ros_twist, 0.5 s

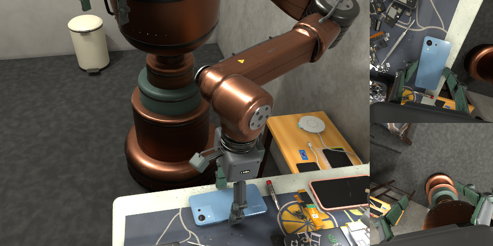R 350 54 236, 0 0 -100, 0 -100 0, 138. L 529 579 19, 1 0 -100, -67 -75 -1, 83. Camera 897 726 603, -60 -43 -68, -59 81 0

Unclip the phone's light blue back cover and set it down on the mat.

right_twist: {linear: {x: 0.000, y: 0.000, z: 0.000}, angular: {x: 0.00, y: 0.00, z: 0.00}}
right_gripper: {position: 0.138}
left_twist: {linear: {x: -0.001, y: -0.001, z: 0.001}, angular: {x: 0.00, y: 0.00, z: 0.00}}
left_gripper: {position: 0.058}
